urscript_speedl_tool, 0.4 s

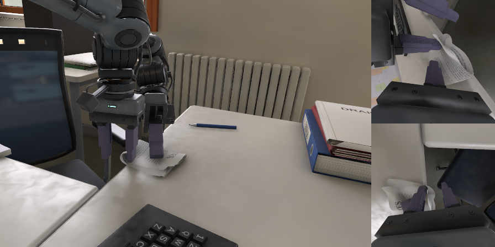R -117 273 512, 2 100 -1, -99 2 15, 42. L -42 274 529, 14 59 -79, -10 81 58, 0. Base. Camera 291, 3 36 93, 100 -7 0

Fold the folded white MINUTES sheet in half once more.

speedl(in_tool([0.000, 0.024, 0.003, 0.00, 0.00, 0.00]), a=5) # right
rq_move(141) # right
speedl(in_tool([0.000, 0.000, 0.000, 0.00, 0.00, 0.00]), a=5) # left
rq_move(255) # left
set_base([0.000, 0.000, 0.000])
